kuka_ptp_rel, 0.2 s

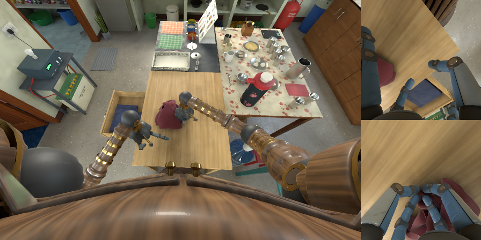R joints 32 35 -91 88 35 -88 -33, 565 -7 137, 0 1 -100, 0 100 1, 19, tips 0 -19 179, 20 -1 179, 0 20 178, -19 -1 179. L joints -62 -32 42 136 22 -109 32, 354 240 256, 0 0 -100, -100 1 0, 60, tips 0 40 179, 144 0 160, 0 -40 179, -145 0 159. Torso joints 539. Base. Camera 95 4 1078, 44 2 -90, 4 -100 0

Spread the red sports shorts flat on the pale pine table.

R: GRIP(0.0)
R: SET_thumb({thumb_x 0.0, thumb_y 11.5, thumb_z -7.8})
R: SET_index({index_x -18.6, index_y 0.7, index_z -12.1})
R: SET_middle({middle_x 0.0, middle_y -12.3, middle_z -10.9})
R: SET_ring({ring_x 19.3, ring_y 0.5, ring_z -12.0})
